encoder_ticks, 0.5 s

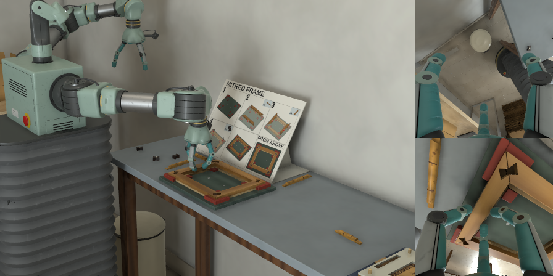R joints 96 62 -107 116 -119 92 -62, 428 -317 40, 1 3 -100, -2 -100 -3, 37, tips 0 -33 147, 18 11 146, -22 12 145. L joints 120 38 -100 84 -112 125 -88, 521 242 291, 0 0 -100, 0 -100 0, 142, tips 0 82 147, 71 -41 147, -71 -41 147. Torso joints 317. Base. Camera -767 -1906 816, 58 75 -32, 79 -61 1
3145,2755,831,3371,692,3090,1337,37,0,-33,147,18,11,146,-22,12,145,3409,2482,908,3008,775,3473,1049,142,0,82,147,71,-41,147,-71,-41,147,317,0,0,2048

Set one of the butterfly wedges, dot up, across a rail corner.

3130,2593,901,3355,682,3164,1833,33,0,-31,146,19,11,146,-16,9,146,3409,2482,908,3008,775,3474,1049,142,0,82,147,71,-41,147,-71,-41,147,317,0,0,2048
